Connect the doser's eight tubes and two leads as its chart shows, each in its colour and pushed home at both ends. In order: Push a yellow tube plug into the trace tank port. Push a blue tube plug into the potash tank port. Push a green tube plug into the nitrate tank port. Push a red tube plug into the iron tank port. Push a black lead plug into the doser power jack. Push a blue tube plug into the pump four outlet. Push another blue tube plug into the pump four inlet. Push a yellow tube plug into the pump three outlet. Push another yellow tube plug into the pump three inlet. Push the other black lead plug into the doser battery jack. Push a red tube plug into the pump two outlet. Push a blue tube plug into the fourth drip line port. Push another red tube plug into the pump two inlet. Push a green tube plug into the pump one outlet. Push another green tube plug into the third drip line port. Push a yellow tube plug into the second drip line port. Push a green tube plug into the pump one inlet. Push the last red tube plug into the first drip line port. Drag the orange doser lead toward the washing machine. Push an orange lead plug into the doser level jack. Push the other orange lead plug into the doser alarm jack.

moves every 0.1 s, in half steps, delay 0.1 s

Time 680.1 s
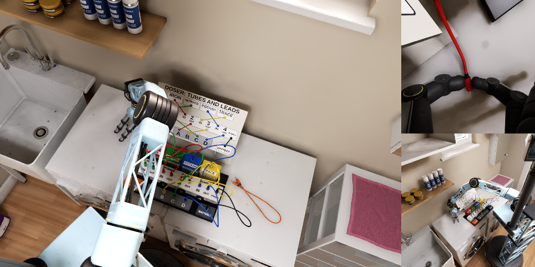C562 R438850446500599484414492449008t500483658i530625657m500514660r470625657e472706377

Rt500504497i500497503m500490494r500497503
Ri500495505m500491495r500495505
Rt500506497i500494505m500492496r500494505
Ri500495504m500491496r500495504
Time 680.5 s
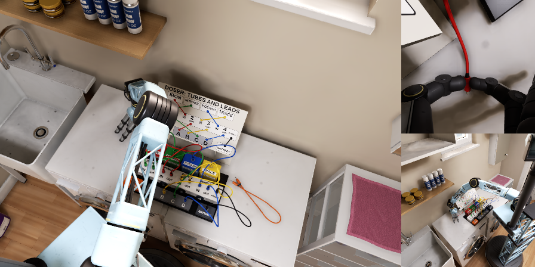C562 R438850446500599484414492449004t500484658i530621660m500512659r470621660e472706377

R500496500t500507496i500497502m500490495r500497502
R500492500t500508496m500489495
R500486500i500501499m500488494r500501499
R500480500
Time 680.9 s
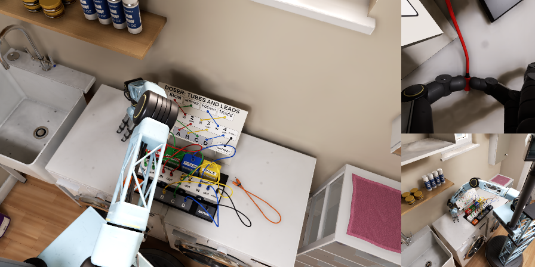C562 R438849446500599484414492449004t500485658i530612667m500512660r470612667e472706377

R502476501t500509495i500503498m500486492r500503498
R502478501
R501486498t500510494i500502498m500484491r500502498
hold
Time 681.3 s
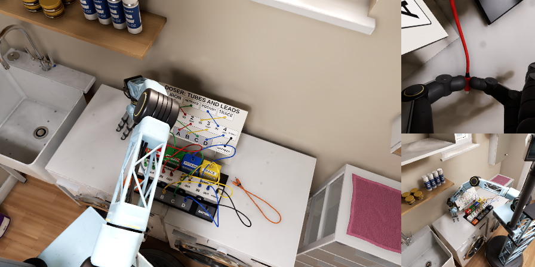C562 R438844446500599484415492449004t500485658i530613667m500512660r470613667e473702377

Rt500511493m500483490
Rt500512493i500495503r500495503
R497498501i500493505m500482489r500493505
R482486495t500513492i500492505m500481488r500492505
R465472485498498499500
